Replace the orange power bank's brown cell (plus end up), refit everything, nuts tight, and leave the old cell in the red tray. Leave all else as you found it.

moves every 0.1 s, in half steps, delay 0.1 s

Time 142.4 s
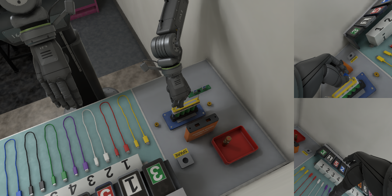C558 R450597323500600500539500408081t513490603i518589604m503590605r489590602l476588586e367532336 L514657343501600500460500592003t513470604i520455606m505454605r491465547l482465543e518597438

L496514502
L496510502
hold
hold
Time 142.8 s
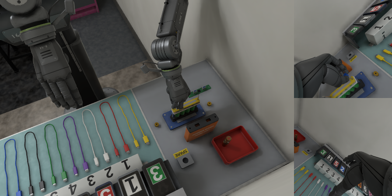C558 R450597323500600500539500408081t513490603i518589604m503590605r489590602l476588586e367532336 L514659343501600500460500592003t513470604i520455606m505454605r491465547l482465543e518598437

hold
hold
L498510501
L498522501
L498532501
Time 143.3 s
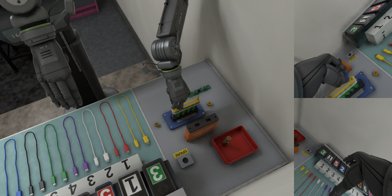C558 R450597323500600500539500408081t513490603i518589604m503590605r489590602l476588586e367532336 L514660343501600500460500592003t513470604i520455606m505454605r491465547l482465543e518598437

L498534501t500490497i498506497m500504498r500499500
L498530501
L498524501t500492498i499504498m500503499
Lt501497500i500501500m500501500
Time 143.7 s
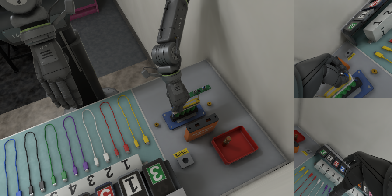C558 R450597323500600500539500408081t513490603i518589604m503590605r489590602l476588586e367532336 L514666343501600501460500592003t512471604i520455605m506454605r492464547l482465543e517600436

L496504502t501500500i500499501m499500500r500501500
Lt501501500i500498501m500499500
Lt500502500i500498500m500498500
Li500498500m500497500
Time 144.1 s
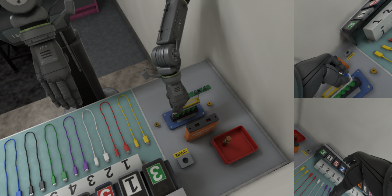C558 R450597323500600500539500408081t513490603i518589604m503590605r489590602l476588586e367532336 L514667343501600500460500592006t513472605i520453606m505454605r492465547l482465543e517600436

Lt500506499i500493499m500492500r500500501l500500501
Lt500508500i500489500m500487500r500502502l500501503
Lt500506500i500491500m500487500r500501505
Lt500502500m500493500l501501504
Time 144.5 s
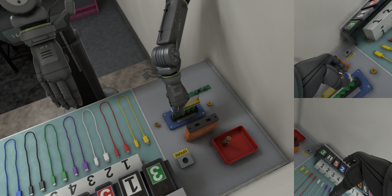C558 R450597323500600500539500408081t513490603i518589604m503590605r489590602l476588586e367532336 L514667343501600500460500592021t513478604i520445605m505444605r492466549l482466545e517600436

L498490501m500499500r500500503
L498470501m500502500r500500502l501501503
L498440501r500500502
L496406500m500502500
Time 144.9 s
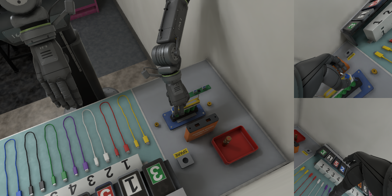C558 R450597323500600500539500408081t513490603i518589604m503590605r489590602l476588586e367532336 L514665343501600500460500592025t513479604i520442606m505441605r492467553l482467548e517600436

L497394508m500501500r500500502l500500501
L499424534
L502474562
L506530587
